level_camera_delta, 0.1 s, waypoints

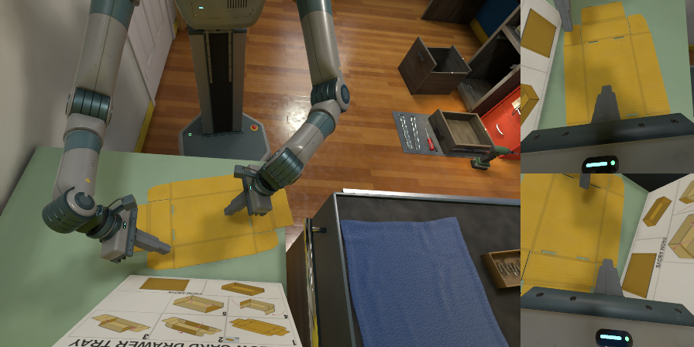R -193 743 174, 53 85 -8, 19 -21 -96, 0. L -23 743 290, -49 86 -10, -20 0 98, 0. Base. Camera 1583, 8 87 49, 100 -9 0

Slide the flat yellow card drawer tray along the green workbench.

R499500500500500500500 L501530499500500499500 B500500500
